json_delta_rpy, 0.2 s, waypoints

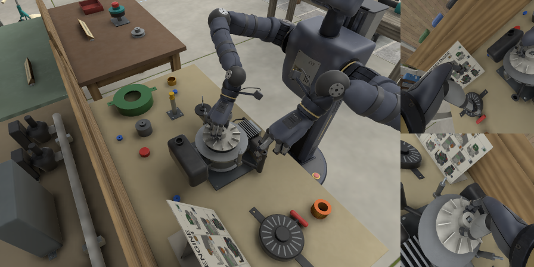R 560 69 923, 1 -1 -100, 88 48 1, 35, tips 15 21 125, 24 71 126, 6 72 126, -10 40 66, -22 39 59. L 520 300 1073, 0 0 -100, -100 3 0, 96, tips 15 12 123, 23 -106 124, 6 -106 125, -10 -40 66, -21 -39 60. Base. Camera 880 588 1639, -26 -59 -76, -89 45 -4

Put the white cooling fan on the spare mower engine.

{"right": {"position": {"x": -0.3, "y": -0.1, "z": -0.5}, "grip": 0.18, "thumb": {"thumb_x": 4.0, "thumb_y": 37.0, "thumb_z": -14.0}, "index": {"index_x": -2.0, "index_y": -15.0, "index_z": -5.0}, "middle": {"middle_x": -1.0, "middle_y": -14.0, "middle_z": -6.0}, "ring": {"ring_x": 0.0, "ring_y": 0.0, "ring_z": -3.0}, "little": {"little_x": 1.0, "little_y": 0.0, "little_z": -3.0}}, "left": {"position": {"x": 0.1, "y": -0.1, "z": -0.1}, "thumb": {"thumb_x": -0.1, "thumb_y": -0.3, "thumb_z": 0.1}, "index": {"index_x": -0.6, "index_y": -0.1, "index_z": 0.0}, "middle": {"middle_x": -0.4, "middle_y": 0.0, "middle_z": 0.0}, "ring": {"ring_x": -0.1, "ring_y": -0.1, "ring_z": -0.6}, "little": {"little_x": 0.4, "little_y": 0.0, "little_z": -0.1}}}
